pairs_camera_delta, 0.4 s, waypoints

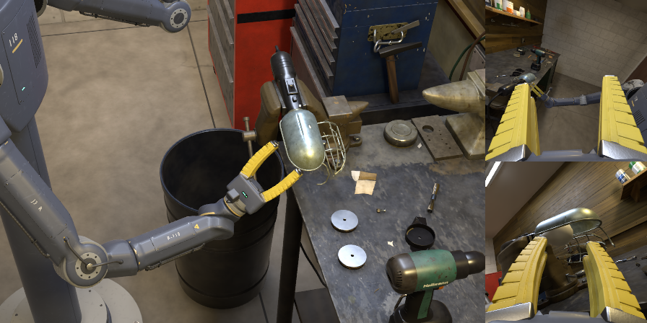R 103 -8 1705, 71 -66 -26, 65 75 -13, 66. L -187 -503 1697, 30 71 -64, -86 -9 -51, 110. Camera 1279, 2 -72 -69

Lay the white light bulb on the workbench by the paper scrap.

R: position x=+11 y=-15 z=-10 rotation rx=-19.7 ry=+18.1 rz=-10.0 grip=-1 | L: position x=+0 y=+0 z=+0
